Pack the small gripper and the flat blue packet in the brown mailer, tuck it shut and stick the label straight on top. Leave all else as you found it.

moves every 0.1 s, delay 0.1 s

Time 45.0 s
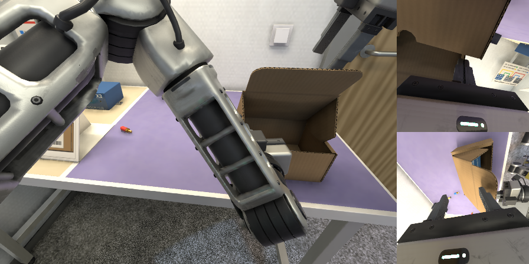C535 R556525341482595525488523404072e590499264 L524558336503506600400508502002e479502304 E518534

R489523482
R495527484499500500500e518505490
R497531490e515507493
R499529496
R500525500
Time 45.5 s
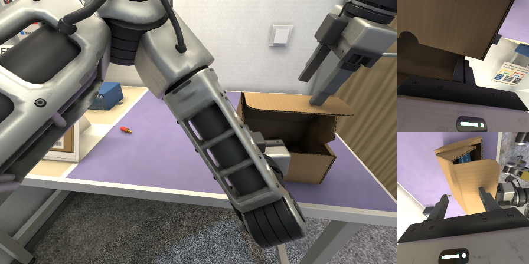C535 R553539334482596523488521403071e598502261 L524559336503505600400509502002e480502304 E518534

R501516501
R501507501
hold
hold
L501499500500500501514
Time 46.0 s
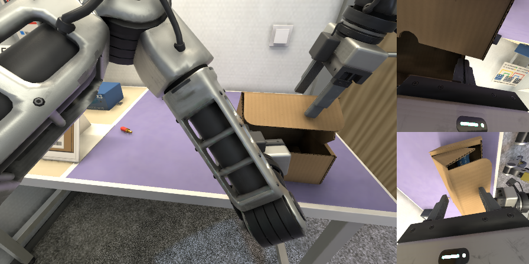C535 R553542335482596523488520403072e599504261 L524559336503506600400509502002e479502304 E518534

hold
hold
hold
R501502501 L500501495e504498496
R499503501 L500500485e510493489
R499504502500500500500 L498499481e511492488
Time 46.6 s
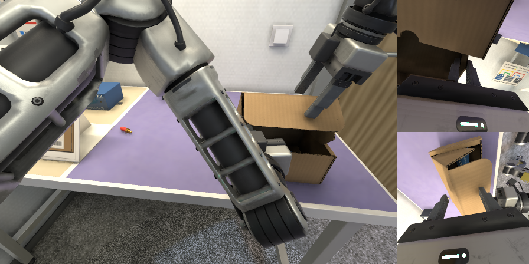C535 R553542334482596522488520403072e599504261 L524558334503506600400508502016e481500301 E518534

R499505503 L494499484
R500508505499500501500 L486500491
R500510506498500501500 L475500499e492489497
R501510507497500500500 L470500505e490484495
R501511508494500501500 L474498505e488488498
